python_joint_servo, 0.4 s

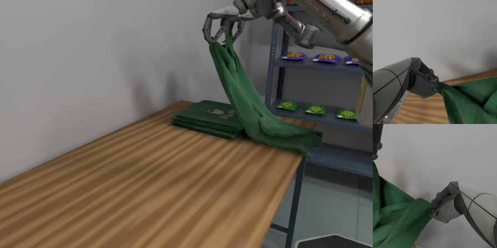R joints 76 56 -45 120 50 -95 69, 679 -173 363, 26 0 -97, 97 0 26, 0, tips 17 44 134, 25 61 136, 7 60 136, -11 53 131. L joints 123 42 -99 108 73 -89 115, 675 33 378, 24 11 -96, -87 -41 -26, 0, tips 18 -46 134, 25 -58 135, 7 -58 135, -11 -53 132. Torso joints 655. Base. Camera 147 1094 475, 49 -80 -36, -85 -52 0
right.servo_j([1.318, 0.985, -0.791, 2.096, 0.875, -1.651, 1.211])
right.gripper.move(0.000)
right.move_thumb(0.017, 0.044, 0.134)
right.move_index(0.025, 0.061, 0.136)
right.move_middle(0.007, 0.060, 0.136)
right.move_ring(-0.011, 0.053, 0.131)
left.servo_j([2.155, 0.732, -1.722, 1.893, 1.281, -1.546, 2.012])
left.gripper.move(0.000)
left.move_thumb(0.018, -0.046, 0.134)
left.move_index(0.025, -0.058, 0.135)
left.move_middle(0.007, -0.058, 0.135)
left.move_ring(-0.011, -0.053, 0.132)
torso.move(0.655)
base.move(0.000, 0.000, 0.000)

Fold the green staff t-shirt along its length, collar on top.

right.servo_j([1.311, 1.004, -0.772, 2.169, 0.897, -1.694, 1.250])
right.move_thumb(0.018, 0.053, 0.131)
right.move_index(0.024, 0.055, 0.134)
right.move_middle(0.006, 0.055, 0.134)
right.move_ring(-0.011, 0.052, 0.131)
left.servo_j([2.174, 0.751, -1.711, 1.964, 1.304, -1.572, 2.055])
left.move_thumb(0.019, -0.053, 0.131)
left.move_index(0.023, -0.053, 0.133)
left.move_middle(0.006, -0.055, 0.134)
left.move_ring(-0.011, -0.052, 0.132)
base.move(0.022, 0.000, 0.000)
